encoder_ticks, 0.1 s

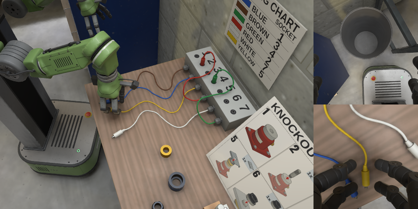R joints 7 -26 91 53 68 -157 155, 466 -244 48, 3 0 -100, -8 -100 0, 24, tips 19 -20 147, 18 20 147, -18 20 147, -18 -20 147. L joints -2 -47 40 133 130 135 -142, 328 188 8, 34 -1 -94, -6 -100 -1, 126, tips 18 74 147, 18 -74 147, -18 -74 147, -18 74 147. Torso joints 712. Camera 633 -720 777, -3 56 -83, 100 8 2
2127,1751,3087,2646,2824,260,3817,24,19,-20,147,18,20,147,-18,20,147,-18,-20,147,2023,1515,2503,3563,3524,3583,436,126,18,74,147,18,-74,147,-18,-74,147,-18,74,147,712

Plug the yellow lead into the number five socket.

2124,1751,3052,2679,2806,278,3792,24,19,-20,147,18,20,147,-18,20,147,-18,-20,147,2023,1515,2504,3562,3523,3583,436,126,18,74,147,18,-74,147,-18,-74,147,-18,74,147,712
